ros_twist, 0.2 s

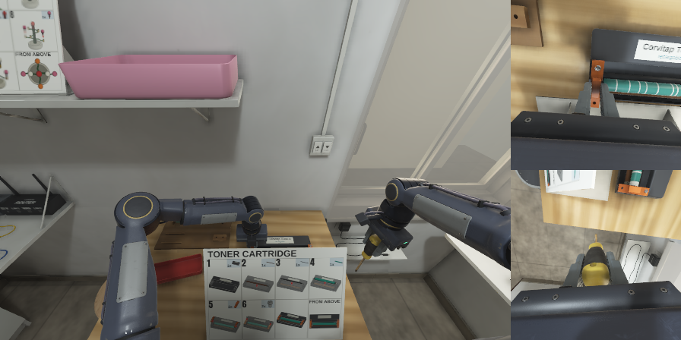R 373 -359 246, 0 0 -100, 98 22 0, 32. L 470 10 83, 0 0 -100, 1 -100 0, 13. Base. Camera 60 -1 765, 81 0 -59, 0 -100 0

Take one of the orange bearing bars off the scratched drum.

right_twist: {linear: {x: 0.000, y: 0.000, z: 0.000}, angular: {x: 0.00, y: 0.00, z: 0.00}}
right_gripper: {position: 0.000}
left_twist: {linear: {x: 0.112, y: -0.048, z: -0.003}, angular: {x: 0.00, y: 0.00, z: 0.00}}
left_gripper: {position: 0.008}
cmd_vel: {linear: {x: 0.000, y: 0.000}, angular: {z: 0.00}}
